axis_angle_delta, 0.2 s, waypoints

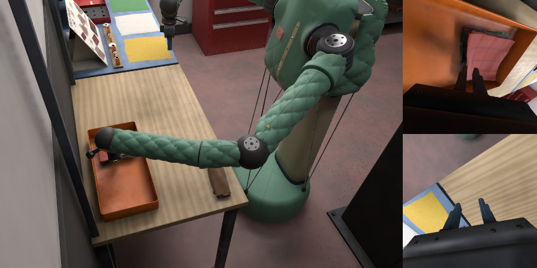R 599 -307 1062, 0 0 -100, 26 96 0, 40. L 948 193 912, -14 -45 -88, 0 -89 46, 14. Base. Camera 967 1176 2011, -25 -65 -72, -95 31 5

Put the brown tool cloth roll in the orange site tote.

right position: 0.1 0.0 0.0
left position: -0.2 1.3 1.6; rotation: 0.99 -0.13 0.01 3.5
base: 0.0 0.0 0.0
